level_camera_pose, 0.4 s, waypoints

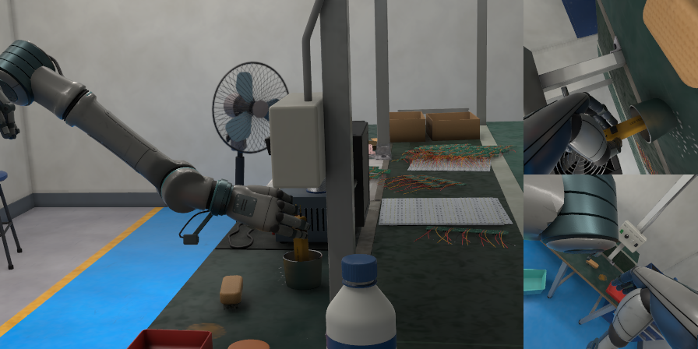R -463 164 1235, 0 100 0, 99 0 -13, 93, tips 15 -10 122, 21 103 119, 4 105 123, -13 105 119, -28 101 98. L 42 384 1342, 71 42 56, -62 1 78, 19, tips 15 -31 122, 23 -65 123, 6 -65 123, -8 -29 64, -17 -31 56. Camera 492, -1 21 98, 100 5 0
R384541559500600500599500487093t500500500i500500500m500500500r500500500l500500500 L510596586571542556438501578019t500500500i500500500m500500500r500500500l500500500

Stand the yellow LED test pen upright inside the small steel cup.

L511599586571542556438501578004t500486496i500507499m500509497l501500501
